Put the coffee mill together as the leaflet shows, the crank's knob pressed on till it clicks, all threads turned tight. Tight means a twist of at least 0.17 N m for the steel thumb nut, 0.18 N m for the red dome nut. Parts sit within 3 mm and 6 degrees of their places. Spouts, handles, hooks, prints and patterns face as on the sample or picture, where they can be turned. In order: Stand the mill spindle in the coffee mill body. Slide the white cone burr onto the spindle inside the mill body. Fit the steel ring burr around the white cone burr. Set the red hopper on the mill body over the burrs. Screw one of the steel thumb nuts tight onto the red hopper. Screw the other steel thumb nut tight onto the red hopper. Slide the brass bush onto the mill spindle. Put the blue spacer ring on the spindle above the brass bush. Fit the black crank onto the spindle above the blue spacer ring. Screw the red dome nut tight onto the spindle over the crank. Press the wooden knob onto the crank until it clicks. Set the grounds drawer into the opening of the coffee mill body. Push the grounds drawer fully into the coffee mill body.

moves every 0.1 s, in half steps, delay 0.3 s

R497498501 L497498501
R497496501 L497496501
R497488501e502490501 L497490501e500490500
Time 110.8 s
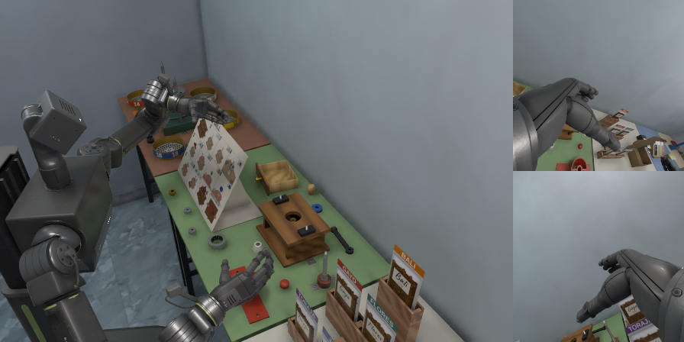C535 R486672412520506598590459484080t513490603i518589604m503590605r489590602l476588586e406735378 L462646523548517414415485449081t513510603i518411604m503411605r489410602l476412586e398686600

R498478499e502480501 L498478499e500480500
R498466499e502466501 L498466499e500466500
R498454499e502454501 L497452501e503456499
R497442501e503444499 L496442500e505448498
R497430501e506436497 L496430500e509440496
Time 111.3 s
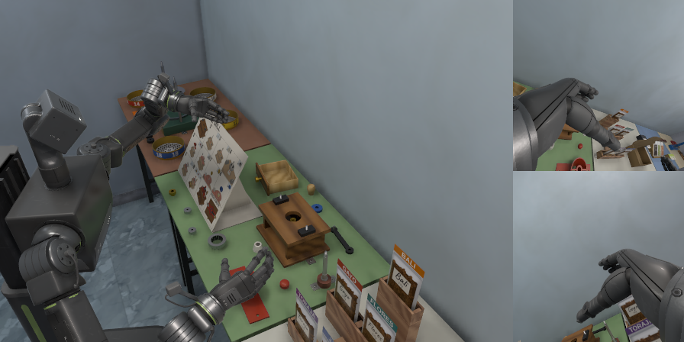C535 R486671412520506598590459484080t513490603i518589604m503590605r489590602l476588586e406734378 L462645523548517414415485449081t513510603i518411604m503411605r489410602l476412586e398684600

R497432501e504436497 L498432499e509440496
R498432499e504436497 L498432499e506438497
R498436499e503440499 L498438499e503442499
R497440501e502442501 L497442501e500444500
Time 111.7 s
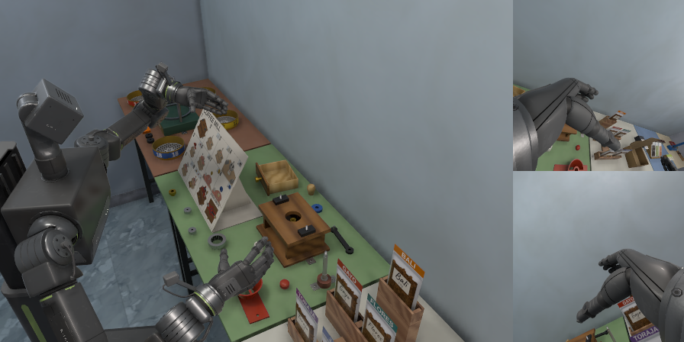C535 R486663412520506598590459484080t513490603i518589604m503590605r489590602l476588586e406726378 L461637523548517414415485449081t513510603i518411604m503411605r489410602l476412586e398677600

R496442500e500444500 L497442501e500444500
R496444500e499444502 L497444501e500446500
R497442501e500442500 L497442501e500444500
R498442499e501442503 L497442501e500444500
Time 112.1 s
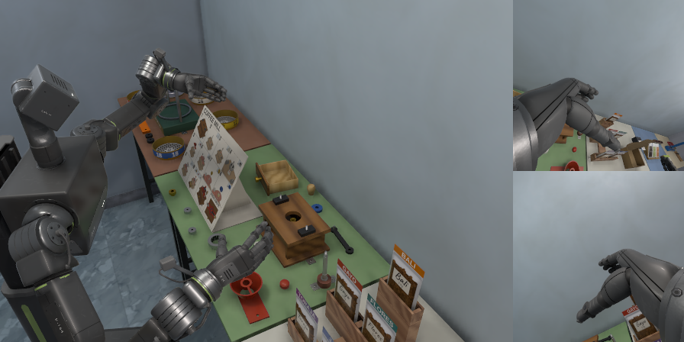C535 R486653412520506598590459484080t513490603i518589604m503590605r489590602l476588586e407716377 L462627523548517414415485449081t513510603i518411604m503411605r489410602l476412586e399667599

R497440501e502440501 L497440501e500442500
R498442499e501442503 L497442501e500442500
R497440501e500442500 L496440498e500442500
R497440501e502442501 L496440498e503442499
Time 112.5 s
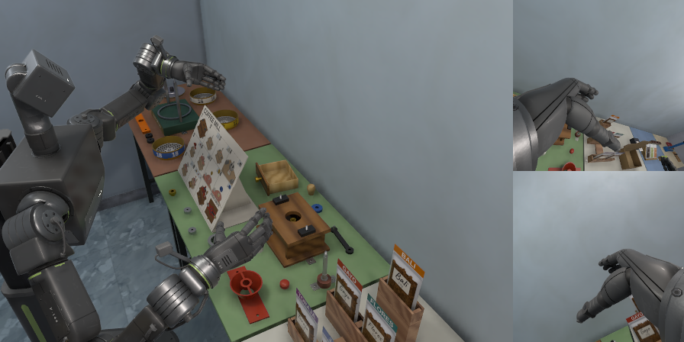C535 R486643412520506598590459484080t513490603i518589604m503590605r489590602l476588586e407705377 L462617523548517414415485449081t513510603i518411604m503411605r489410602l476412586e399656599

R497442501e500444500 L498442499e500444500
R497442501e502444501 L497444501e500444500
R498444499e502444501 L497444501e500446500
R498442499e502444501 L497442501e503446499
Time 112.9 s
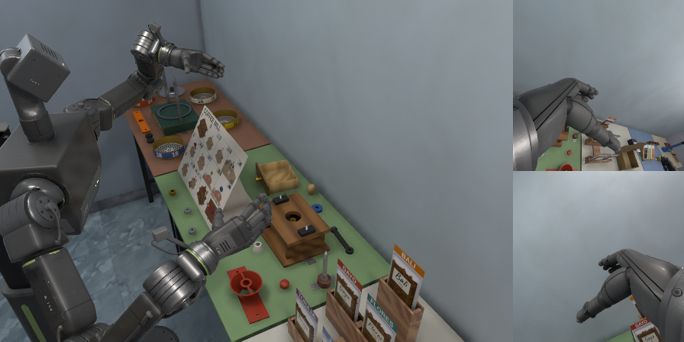C535 R486635412520506598590459484080t513490603i518589604m503590605r489590602l476588586e406698377 L462609523548517414415485449081t513510603i518411604m503411605r489410602l476412586e399649599

R496444498e499444502 L497444501e500446500
R496440500e500442500 L497442501e500442500
R496440500e500442500 L496442500e500442500
R497442501e502442501 L496442500e500444500
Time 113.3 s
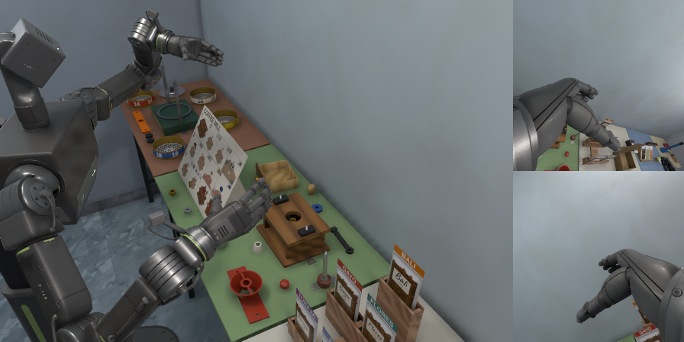C535 R486626412520506598590459484080t513490603i518589604m503590605r489590602l476588586e407690377 L462600523548517414415485449081t513510603i518411604m503411605r489410602l476412586e399641600

R497448501e498446504 L496448498e497446501
R497458501e497454505 L498458499e494452503
R497470501e497466505 L498470499e494466503
hold
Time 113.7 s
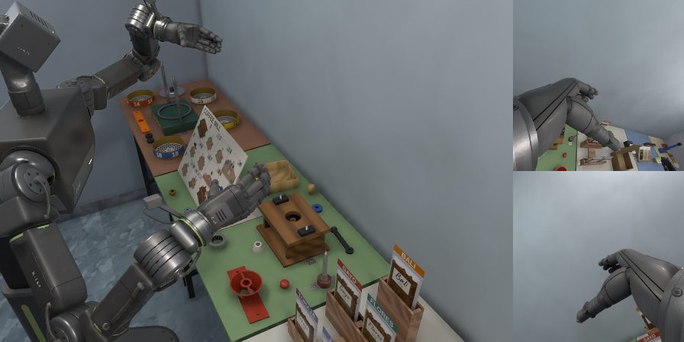C535 R486618412520506598590459484080t513490603i518589604m503590605r489590602l476588586e406681377 L462592523548517414415485449081t513510603i518411604m503411605r489410602l476412586e399632600

hold
R498496499 L497496501
hold
hold
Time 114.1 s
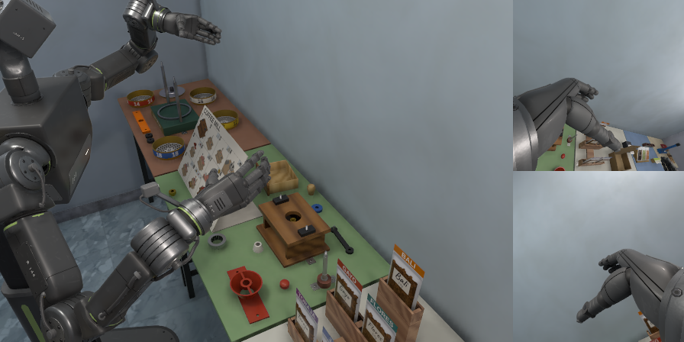C535 R486612412520506598590459484080t513490603i518589604m503590605r489590602l476588586e406675378 L462586523548517414415485449081t513510603i518411604m503411605r489410602l476412586e398626600

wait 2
B501497502
B504490506
B507480512
B511470517
